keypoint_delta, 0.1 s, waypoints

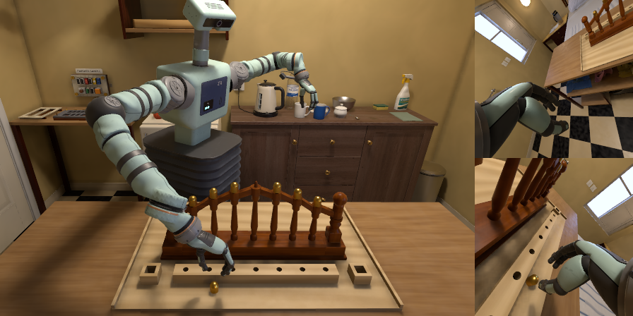R -49 528 509, 0 100 0, 99 0 -17, 33, tips 13 17 105, 20 62 106, 5 62 105. L 307 324 1233, 0 100 0, -65 0 76, 29, tips 13 -19 105, 20 -60 105, 6 -60 105. Base. Camera 611, 0 42 91, 100 -1 0

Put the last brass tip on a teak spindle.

R500525500495500501504500499t500500500i500500500m500500500 L501501501496499504502499497t499500500i500500500 B500500500
